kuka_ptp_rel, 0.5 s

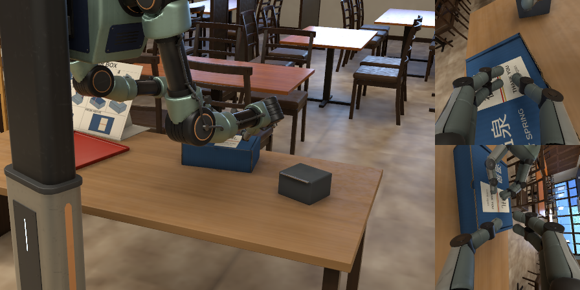R joints 6 5 84 64 -62 -56, 566 -100 166, 48 74 -46, 49 20 85, 15, tips 0 -17 145, 12 16 146, -12 15 146. L joints 17 -9 67 41 -63 -12, 586 5 109, 35 -69 -63, -92 -14 -36, 12, tips 0 15 146, 12 -14 147, -12 -14 147. Torso joints 866. Base. Camera -816 -1182 715, 71 62 -33, 66 -75 3

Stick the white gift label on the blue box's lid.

R: PTP_REL {A1 0.12, A2 -0.01, A3 -0.19, A4 0.01, A5 0.01, A6 -0.05}
R: GRIP(15.3)
L: PTP_REL {A1 -1.70, A2 -0.39, A3 -1.42, A4 2.35, A5 3.05, A6 -1.63}
L: GRIP(12.1)
